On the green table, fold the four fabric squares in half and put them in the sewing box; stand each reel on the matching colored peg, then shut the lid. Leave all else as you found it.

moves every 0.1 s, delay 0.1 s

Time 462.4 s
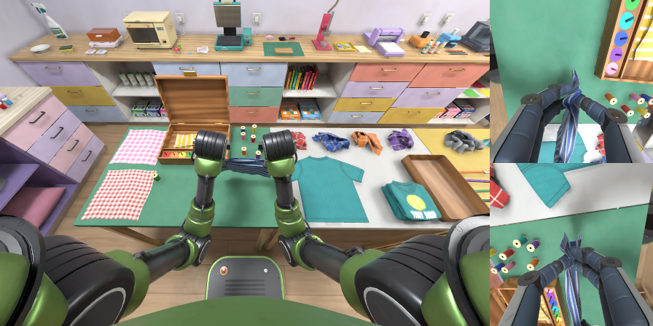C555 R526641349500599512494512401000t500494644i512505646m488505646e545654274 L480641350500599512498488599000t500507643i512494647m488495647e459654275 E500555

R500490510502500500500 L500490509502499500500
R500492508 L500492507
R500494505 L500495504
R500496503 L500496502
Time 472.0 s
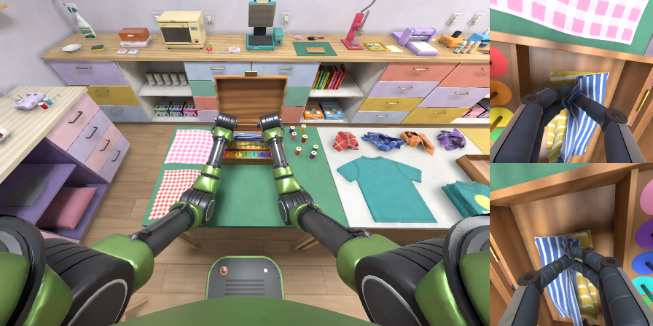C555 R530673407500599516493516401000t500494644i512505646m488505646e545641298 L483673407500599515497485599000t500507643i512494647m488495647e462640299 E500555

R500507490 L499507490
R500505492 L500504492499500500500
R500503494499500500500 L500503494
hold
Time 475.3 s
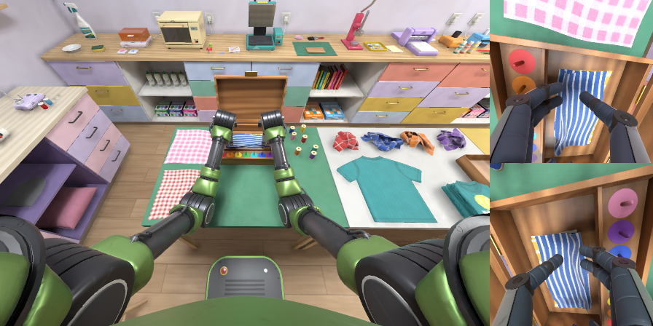C555 R530664401500599514493514401024t500479645i512520647m488520646e545642297 L483664402500599514497486599024t500521645i512480646m488480647e462641298 E500555

R500486496 L500486497
R500489497 L500489497
R500494498 L500493498
hold
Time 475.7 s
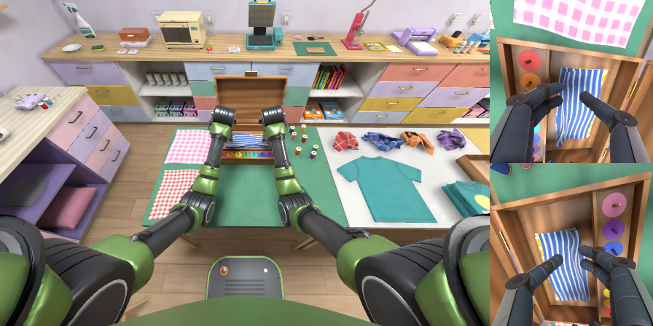C555 R530659400500599514493514401024t500479645i512520647m488520646e545641298 L483659401500599514497486599024t500521645i512480646m488480647e462640299 E500555

hold
hold
R500499495t500495500i500504500m500504500 L500499495t500504500i500496500m500496499
R500498490t500487500i500513500m500512500 L499499490499500500500t500513500i500488500m500487499
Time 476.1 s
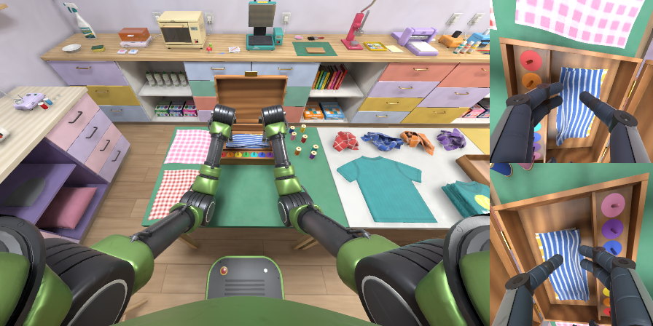C555 R530659400500599514493514401024t500479645i512520647m488520646e545641298 L483659401500599514497486599024t500521645i512480646m488480647e462640299 E500555

R499498481499500500500t500480500i500521500m500520500 L498498481t500521500i500480500m500479500
R498497473498500500500i500517500 L497498474498500500500t500517500
R497497466497500500500t500490500 L497497466497500500500m500489500
R497497461496499500500 L496496461496500500500
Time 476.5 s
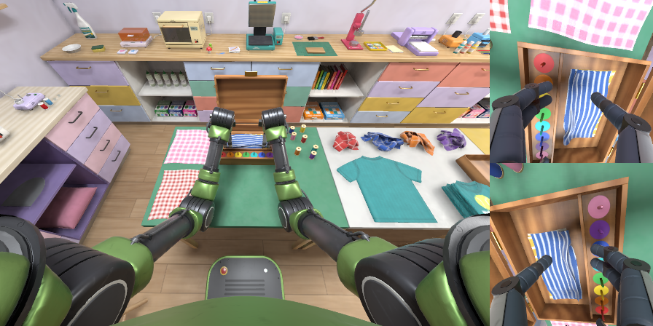C555 R529658393500599512493512401061t500460646i512538647m488538647e545644294 L482659394500599512497488599061t500540646i512462647m488461647e461643295 E500555

R497497459496499500500 L496497459496500500500
R497497459496499500500 L496497459496500500500
R497498459 L496497459496500500500
R497498459496499500500 L496498459
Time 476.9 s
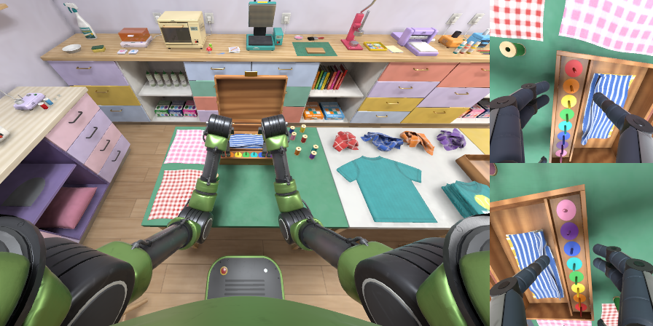C555 R528658379499600508494508401065t500458646i512540647m488541646e546648287 L481657379500600508497492600065t500542645i512460646m488459647e460648288 E500555

R498499459 L497499459497500500500
R498500460497499500500 L498500459497501500500
R498502460497499499500 L499501459497501500500
R499502459 L499503459
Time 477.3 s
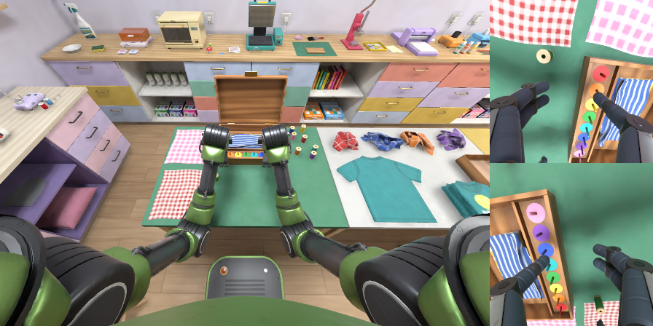C555 R527658364499600505495505400065t500458646i512540647m488541646e547653278 L479657365500600505498495600065t500542645i512460646m488459647e458652279 E500555

R499502458498499500500 L499503459498500500500
R499503458498499500500 L498503458498501500500
R499503458498499500500 L499502458498501500500
R499503459498499500500 L499503459497501500500
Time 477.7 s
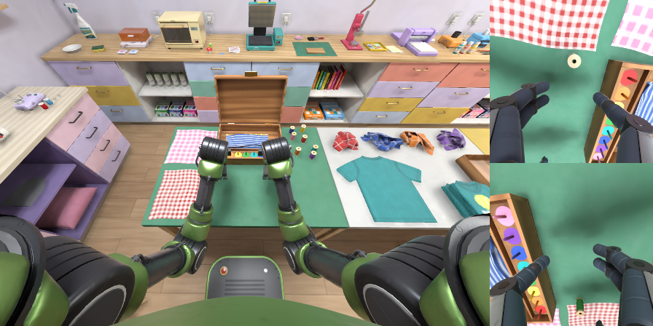C555 R527659347500600502496502400065t500458646i512540647m488541646e549657265 L479659348500600503499497600065t500542645i512460646m488459647e455657265 E500555

R499502463498499500500 L499503463
R499502468498499500500 L499502468498501500500
R500502476 L499501476
R500501484 L499501484
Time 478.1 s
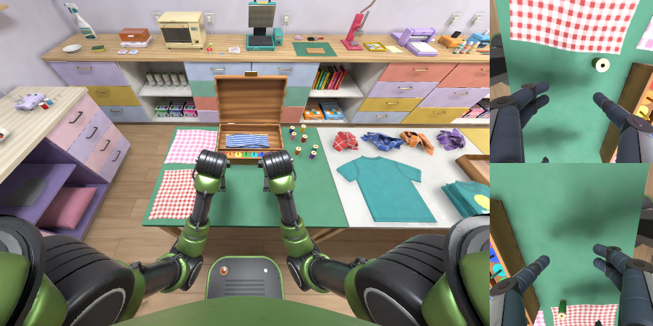C555 R526660336500600501497501400065t500458646i512540647m488541646e552659256 L478660336500600501500499600065t500542645i512460646m488459647e452659257 E500555

R500500492499500500500 L500501491
L500500496
hold
hold
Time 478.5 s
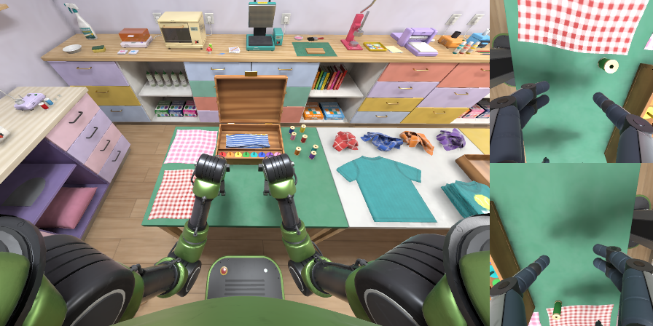C555 R526660334500600500497500400065t500458646i512540647m488541646e552659255 L478660334500600500500500600065t500542645i512460646m488459647e451659255 E500555

B500503500
B500511500
B500523501
R496499499 L497500499500500500500 B500535501
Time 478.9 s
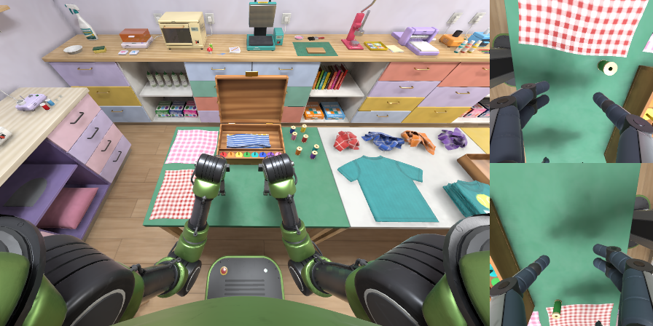C555 R525660334499600500497500400065t500458646i512540647m488541646e550659255 L477660334499600500500500600065t500542645i512460646m488459647e449659255 E500555

B500545501
B500553502
B500559502
B500563502
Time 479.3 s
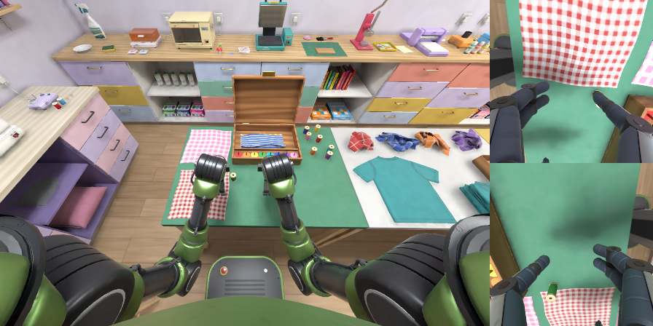C555 R526660334500600500497500400065t500458646i512540647m488541646e552659255 L478660334500600500500500600065t500542645i512460646m488459647e451659255 E500555

B500564502
B500563502
B500559502
B500554502
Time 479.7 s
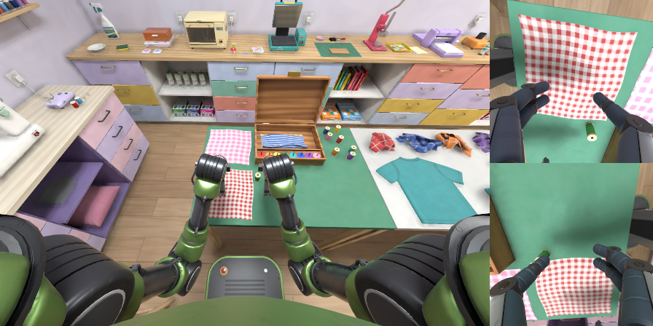C555 R526660334500600500497500400065t500458646i512540647m488541646e556659255 L479660334500600500500500600065t500542645i512460646m488459647e456659255 E500555

B500546501
B500537501
B500526501
B500514501
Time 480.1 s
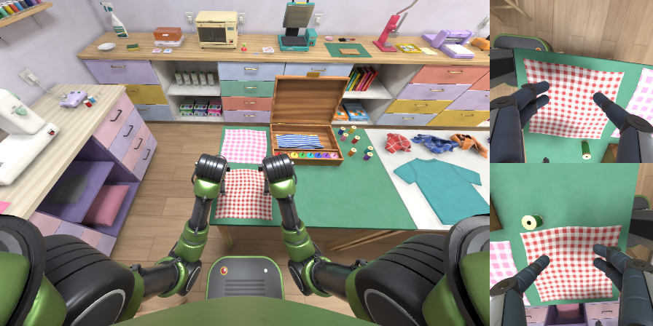C555 R527660334500600500497500400065t500458646i512540647m488541646e555659255 L479660334500600500500500600065t500542645i512460646m488459647e455659256 E500555

hold
hold
hold
hold
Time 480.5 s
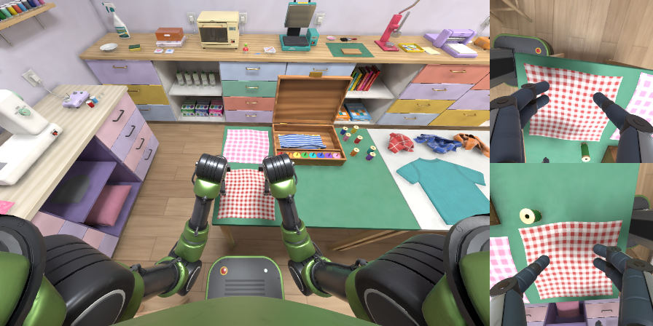C555 R526660334500600500497500400065t500458646i512540647m488541646e551659255 L478660334500600500500500600065t500542645i512460646m488459647e451659256 E500555

hold
hold
hold
hold
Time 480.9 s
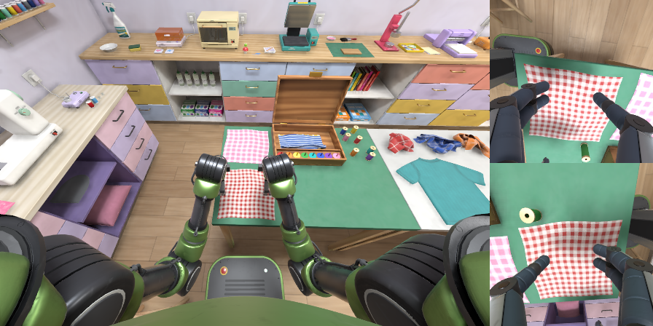C555 R526660334500600500497500400065t500458646i512540647m488541646e552659255 L478660334500600500500500600065t500542645i512460646m488459647e452659255 E500555

R501502499 L501502499
R501505499 L501505500
R502510499 L502510500
R503514499 L502514501500501500500
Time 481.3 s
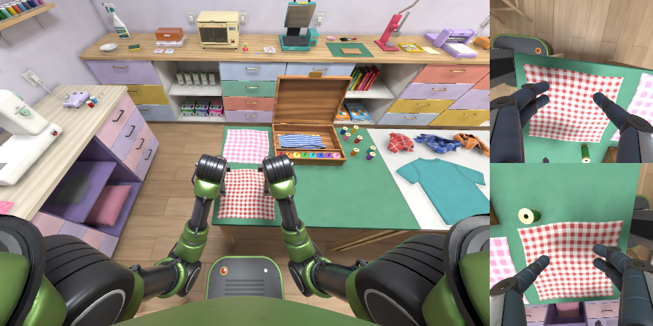C555 R526662334500600499497499400065t500458646i512540647m488541646e553659254 L479662334500600500500500600065t500542645i512460646m488459647e451659255 E500555

R504516500 L503516501
R504518499 L503518501
R505519499 L504519501
R505519499501501500500 L503519502501501500500
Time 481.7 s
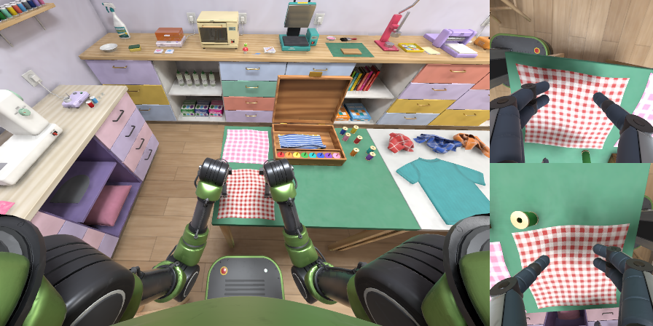C555 R528668334500600499497499400065t500458646i512540647m488541646e555660249 L480668335500600500501500600065t500542645i512460646m488459647e450659252 E500555

R504519499 L503519502
R503518500 L503518501
R502518499 L502518500
R502517499 L501517500
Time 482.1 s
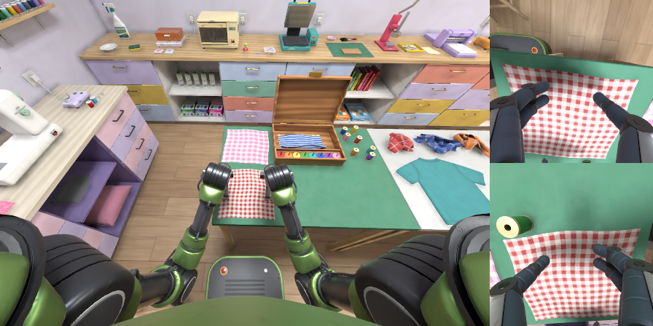C555 R529675334500600500496500400065t500458646i512540647m488541646e556660246 L481675336499600500502500600065t500542645i512460646m488459647e449660249 E500555

R501514499 L501514500
R500510499 L500510499
R500507500 L500507499
R500506499 L500506499
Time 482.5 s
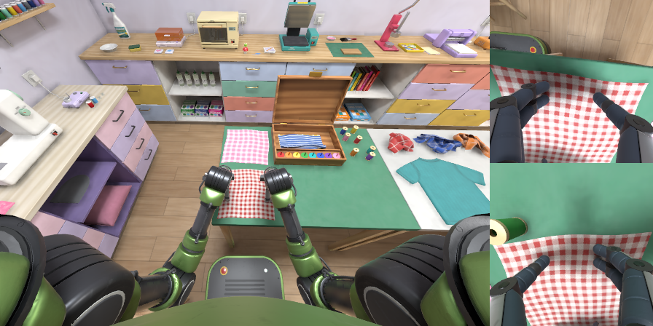C555 R529680334500600500496500400065t500458646i512540647m488541646e557660243 L481680336499600500502500600065t500542645i512460646m488459647e448660247 E500555

R500504499 L500504499
R500503499 L500503499
R500502499 L500502499
R500502499 L500502499
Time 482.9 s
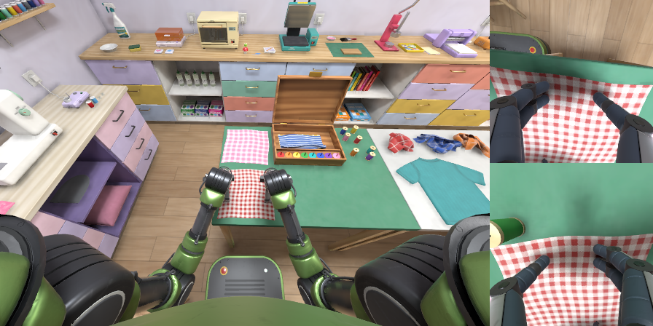C555 R529681334500600500496500400065t500458646i512540647m488541646e558660242 L481681336500600500502500600065t500542645i512460646m488459647e447660246 E500555

hold
Ri500501500
L500501500
hold
Li500499501
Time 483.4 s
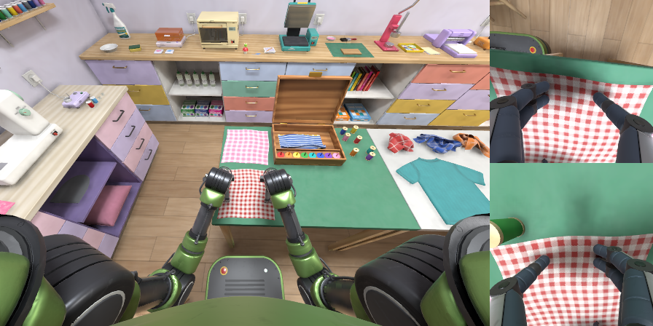C555 R529681334500600500496500400065t500458646i512541646m488541646e557660243 L481681336500600500502500600065t500542645i512460646m488459646e448660247 E500555

Rt500504500i500496500m500496500 Lt500496500i500504500m500504500
Rt500505500i500495500m500495500 Lt500495500i500505500m500505500
Lt500495500m500505500
Rt500505500i500495500m500495500 Lt500495500i500505500m500505500
Rt500505500i500495500m500495500 Lt500495500i500505500m500505500
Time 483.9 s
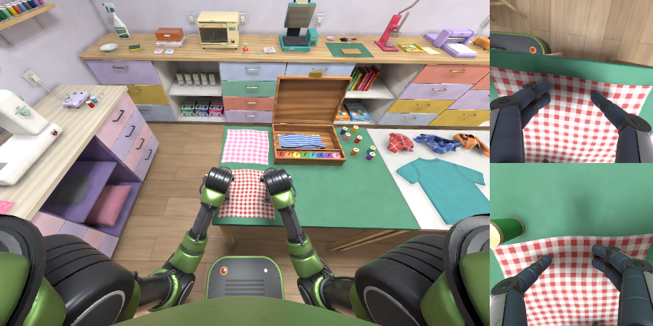C555 R529681334500600500496500400058t500462646i512538646m488537646e558660243 L481681336500600500502500600058t500537646i512463646m488462646e448660247 E500555

Rt500505500m500495500 Lt500495500m500505500
Rt500505500i500495501m500495501 Lt500495500i500505500m500505500
Rt500505500m500495501 Lt500495500m500505500
Rt500505500i500495500m500495500 Lt500495500i500505500m500505500
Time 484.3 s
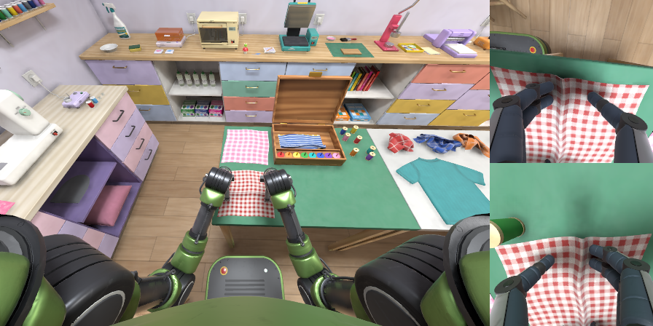C555 R529681334500600500496500400049t500467646i512533646m488533647e558660243 L481681336500600500502500600048t500532646i512467646m488467646e448660247 E500555

Rt500505500i500495500m500495500 Lt500495500
Rt500505500i500495500m500494500 Lt500495500i500504501m500505501
Rt500505500i500495500m500495500 Lt500495500i500504501
Rt500505500i500495500m500495500 Lt500495500i500504500m500505500
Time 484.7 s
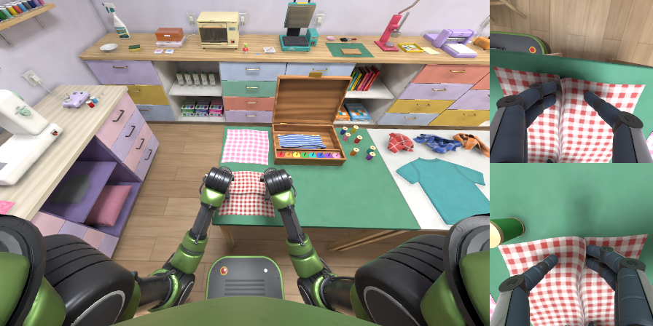C555 R529681334500600500496500400039t500473646i512529646m488528647e558660243 L481681336500600500502500600038t500526646i512471646m488471647e448660247 E500555

Rt500505500i500495500m500495500 Lt500495500i500505500m500505500
Rt500505500i500496500m500495500 Lt500495500i500505500m500506500
Rt500505500i500496500m500495500 Lt500495500i500505500m500505500
Rt500505500i500496500m500495500 Lt500495500i500505500m500505500
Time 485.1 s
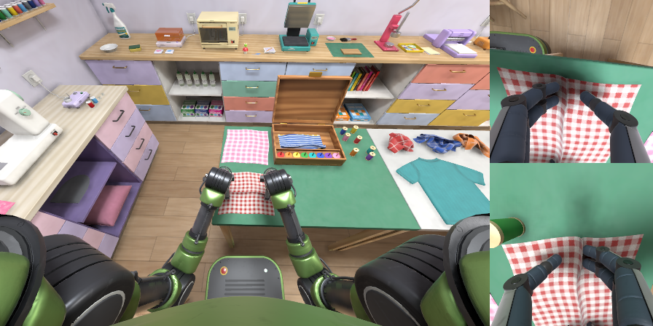C555 R529681334500600500496500400028t500478645i512524646m488523647e558660243 L481681336500600500502500600028t500520646i512475647m488476647e448660247 E500555

Rt500505500i500496500m500495500 Lt500495500i500505500m500505500
R500502499t500505500i500496500m500495500 Lt500495500i500505500m500505500
Rt500505500i500496500m500495500 Lt500495500i500505500m500505500
Rt500505500i500496500m500495500 Lt500494500i500505500m500505500
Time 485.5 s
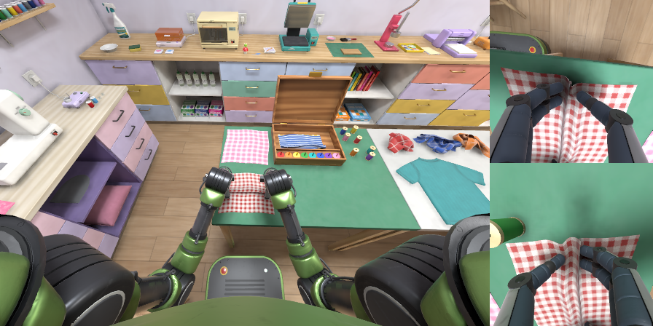C555 R529681334500600501496501400019t500483645i512520646m488518647e558660242 L481681336500600500502500600018t500515646i512481646m488480647e448660247 E500555

Rt500505500i500496500m500495500 Lt500494500i500505500m500505500
Rt500505500i500496500m500495500 Lt500494500i500505500m500505500
Rt500505500i500496500m500495500 Lt500494500i500505500m500505500
Rt500505500i500496500m500495500 Lt500494500i500505500m500506500
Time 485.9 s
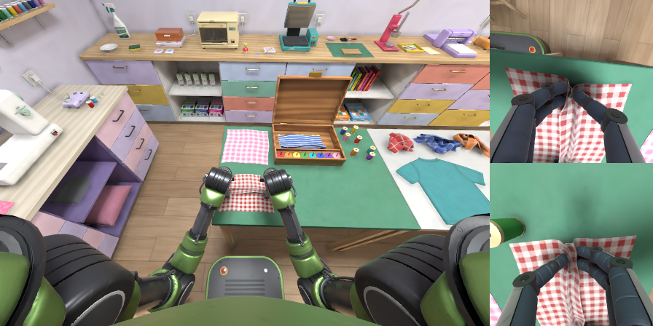C555 R529681334500600501496501400009t500488645i512516646m488514647e558660242 L481681336500600501502499600008t500510646i512485647m488484647e448660247 E500555

Rt500505500i500496500m500495500 Lt500494500i500505500m500506500
Rt500504500i500496500m500495500 Lt500494499i500505500m500506499
Rt500505500i500496500m500494500 Li500506500m500507499
Rt500500499i500495500 L500502499499500500500t500497499i500507499m500507499
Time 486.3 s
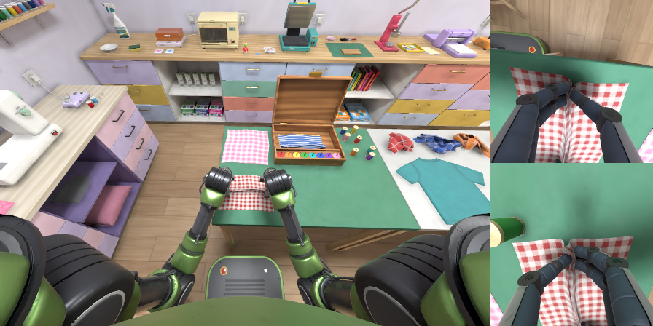C555 R529681334500600501496501400001t500493646i512512647m488510647e558660243 L481681336500600501502499600000t500505647i512489647m488489647e448660247 E500555

Rt500500499m500498499 Li500502499
Ri500494500 Lm500507499
Ri500494499 Lm500507499
Rt500501500i500494500 Lm500505499
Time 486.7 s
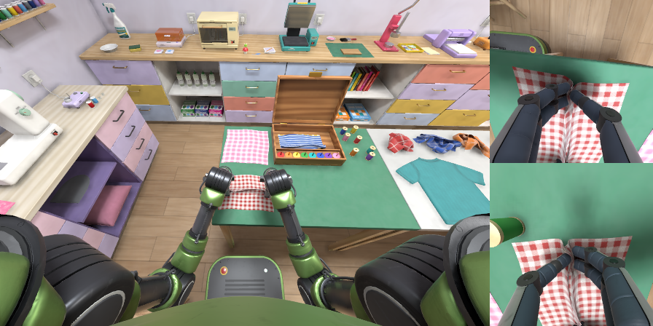C555 R529681334500600501496501400001t500491646i512509647m488509647e558660243 L481681336500600500502500600000t500506647i512489648m488491648e448660247 E500555

Rt500512494i500491496m500489496 Lt500485492i500512495m500512494
Rt500524486i500482490m500480490 L499503499t500473483i500522489m500521488
Rt500533477i500475484m500472484 Lt500465474i500528484m500528483
Lt500467476i500527485
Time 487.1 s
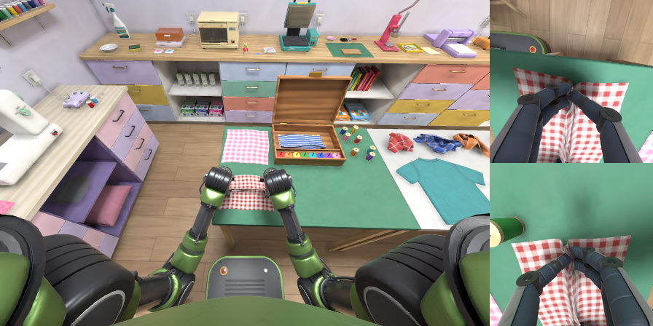C555 R529681334500600500496500400000t500491645i512507646m488508647e558660243 L481681336500600500502500600000t500504646i512491646m488493647e448660247 E500555

Rt500532478i500475485m500473485
L499501499
Lm500527485
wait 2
R500500499 L499500499
R500499499 L499498499
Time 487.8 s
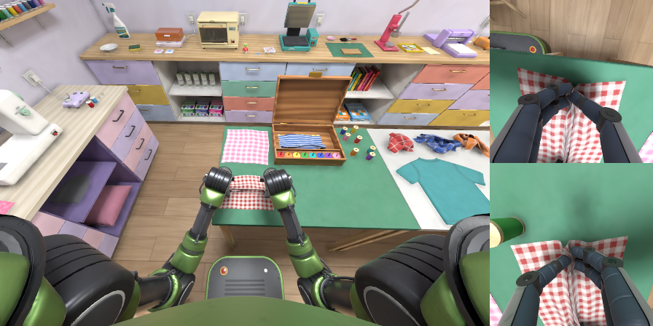C555 R529681334500600500496500400000t500492645i512507646m488508646e558660243 L481681336500600500502500600000t500504645i512492646m488493647e448660247 E500555

R500496499t500531479 L500495499
R501492499 L500492499
R500487499 L500488499
R500484499 L500484499
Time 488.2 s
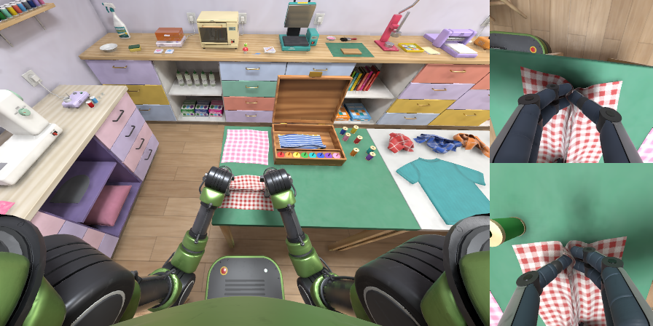C555 R529680334500600500496500400000t500493644i512507646m488508646e557660243 L481680336500600500502500600000t500503645i512492646m488493647e448660247 E500555

R500482499 L500482500
R500480500 L500480500501500500500
R500479500 L500479500
R500478501501501500500 L500479500
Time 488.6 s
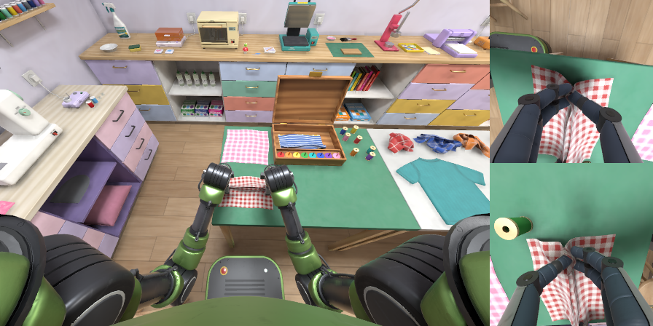C555 R529673334500600500496500400000t500493644i512507646m488508646e556660247 L481673336500600501502499600000t500503645i512492646m488493647e449660250 E500555

R500478500 L500479500501500500500
R500479501 L500479500501499500500
R500478501502500500500 L500479500501499500500
R500479501 L500479501501499500500
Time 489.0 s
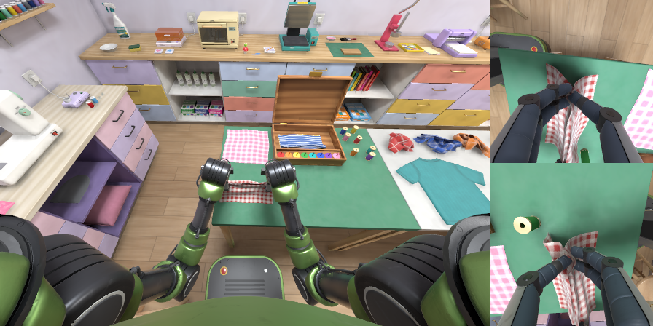C555 R529665335500600501496501400000t500493644i512507646m488508646e554659251 L481665336500600502501498600000t500503645i512492646m488493647e451659254 E500555

R500478501502501500500 L500479501
R500479501 L500478501502499500500
R500479502502501500500 L500479502
R500480504 L500480503502499500500
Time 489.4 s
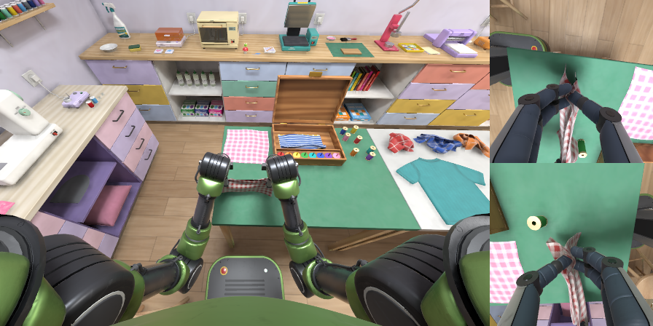C555 R529657335500600504495504400000t500493644i512507646m488508646e552659256 L481658337500600504500496600000t500503645i512492646m488493647e453658259 E500555

R500481506502500500500 L500481505
R500482508 L500482507502500500500
R500483509502500500500 L500484510502500500500
R500484512502500500500 L500485512502499500500
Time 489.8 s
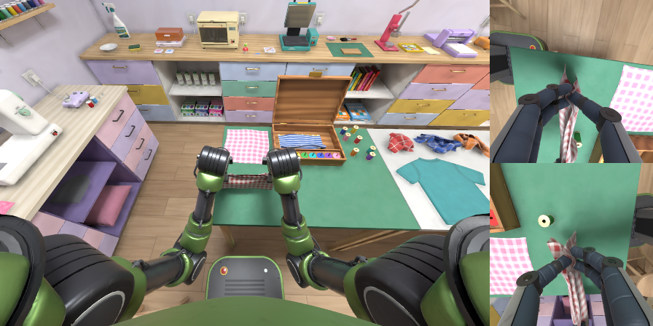C555 R529651338500600506495506400000t500493644i512507646m488508646e550658260 L481652339500600505499495600000t500503645i512492646m488493647e455658263 E500555

R500485513502500499500 L500486513502499500500
R500486514502500499500 L500486514503500500500
R500487515503501500500 L500486514503500500500
R500487516503501500500 L500486515
